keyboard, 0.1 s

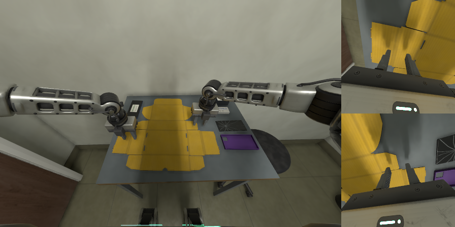R 148 469 358, -5 100 0, 100 5 -1, 40. L -193 469 277, 5 100 -1, 100 -5 -1, 40. Base. Head 0 48. Camera 1312, 0 74 67, 100 0 0

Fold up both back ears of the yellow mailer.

R> a3 r1 w1 j1 L> d4 r1 w20
